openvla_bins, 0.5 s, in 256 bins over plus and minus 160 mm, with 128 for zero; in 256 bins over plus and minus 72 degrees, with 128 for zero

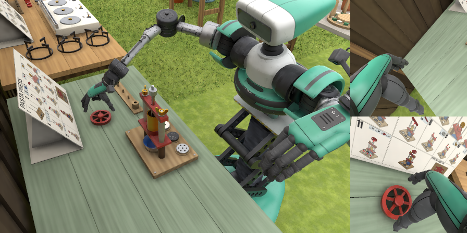R -329 -34 1181, -2 74 67, -100 -1 -2, 96, tips 15 -12 123, 24 105 124, 7 106 126, -10 40 66, -21 39 59. L 226 85 525, -3 74 67, 97 -13 19, 96, tips 15 12 123, 21 -106 124, 4 -106 125, -13 -107 122, -28 -104 102. Base. Camera 1592, 3 -74 -67

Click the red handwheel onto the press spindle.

128 142 139 129 128 129 255 128 128 128 128 128 128 128 127 127 128 128 128 128 128 128 128 128 128 128 128 128 255 128 128 128 128 128 128 128 128 128 128 128 128 128 128 128 128 128 128
